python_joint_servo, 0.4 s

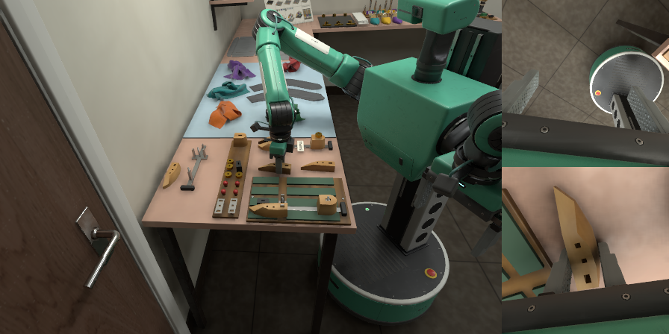R joints 126 30 -127 120 -69 62 113, 475 -124 837, 0 0 -100, -63 -78 0, 32. L joints 149 73 -114 117 120 -112 46, 398 399 1058, 0 0 -100, 0 -100 0, 110. Torso joints 453. Base. Camera 828 599 1492, -25 -74 -63, -93 37 -7
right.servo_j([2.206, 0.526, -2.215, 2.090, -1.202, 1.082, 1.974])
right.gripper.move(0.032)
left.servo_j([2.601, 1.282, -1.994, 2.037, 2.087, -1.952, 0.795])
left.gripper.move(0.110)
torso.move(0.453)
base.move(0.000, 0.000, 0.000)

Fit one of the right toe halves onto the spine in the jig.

right.servo_j([2.231, 0.536, -2.190, 2.083, -1.165, 1.116, 1.957])
right.gripper.move(0.022)
